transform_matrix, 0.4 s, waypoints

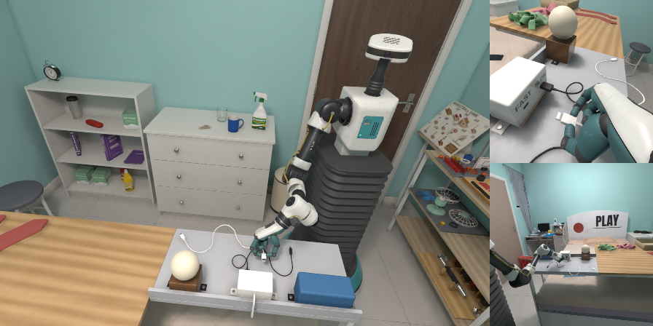R 502 -472 38, 47 -4 -88, -9 -100 0, 5, tips 18 32 106, 18 60 108, 7 45 63, -10 43 56, -22 42 51. Base. Camera 1115 -598 842, -84 5 -54, 2 100 6
matrix: 0.880 -0.089 0.466 0.502 -0.078 -0.996 -0.043 -0.472 0.468 0.001 -0.884 0.038; gripper: 0.005; thumb: 0.018 0.032 0.106; index: 0.018 0.060 0.108; middle: 0.007 0.045 0.063; ring: -0.010 0.043 0.056; little: -0.022 0.042 0.051
base: 0.000 0.000 0.000

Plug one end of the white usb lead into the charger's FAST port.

matrix: 0.945 -0.095 0.315 0.543 -0.083 -0.995 -0.051 -0.477 0.318 0.022 -0.948 0.034; gripper: 0.000; thumb: 0.018 0.036 0.104; index: 0.019 0.054 0.105; ring: -0.011 0.042 0.056; little: -0.021 0.041 0.051
